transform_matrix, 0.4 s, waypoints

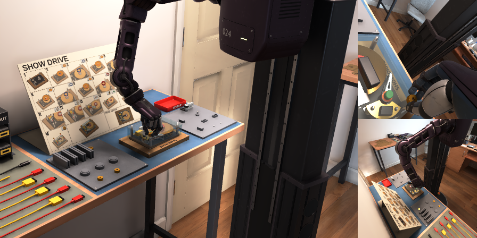R 138 -345 75, -1 0 -100, -64 77 0, 9, tips 11 27 105, 20 49 105, 5 49 105, -8 34 49, -17 34 44. Base. Camera 859 833 754, -52 -74 -41, -83 55 6
matrix: -0.766 -0.642 -0.007 0.138 -0.642 0.766 0.000 -0.345 0.006 0.005 -1.000 0.075; gripper: 0.009; thumb: 0.011 0.027 0.105; index: 0.020 0.049 0.105; middle: 0.005 0.049 0.105; ring: -0.008 0.034 0.049; little: -0.017 0.034 0.044
base: 0.000 0.000 0.000

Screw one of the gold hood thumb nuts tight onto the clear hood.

matrix: -0.984 0.180 0.001 0.138 0.180 0.984 0.001 -0.343 -0.001 0.002 -1.000 0.075; gripper: 0.000; thumb: 0.013 0.039 0.102; index: 0.019 0.046 0.104; middle: 0.005 0.047 0.104; ring: -0.008 0.035 0.048
